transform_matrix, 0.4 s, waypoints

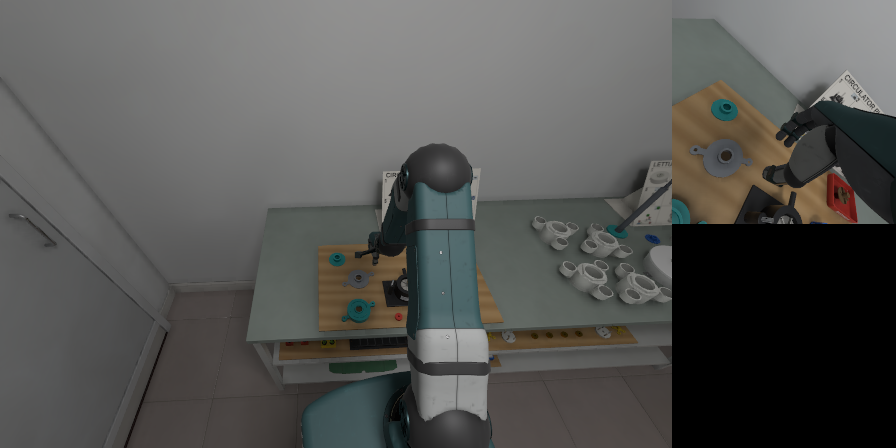R 577 -79 943, -1 0 -100, 98 -17 -1, 41, tips 15 19 125, 24 75 125, 6 75 125. Camera 18 159 1739, 67 -12 -73, -18 -98 0
matrix: 0.174 0.985 -0.009 0.577 0.985 -0.174 -0.003 -0.079 -0.005 -0.009 -1.000 0.943; gripper: 0.041; thumb: 0.015 0.019 0.125; index: 0.024 0.075 0.125; middle: 0.006 0.075 0.125

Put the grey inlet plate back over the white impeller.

matrix: 0.106 0.994 -0.006 0.598 0.994 -0.106 -0.006 -0.042 -0.006 -0.005 -1.000 0.867
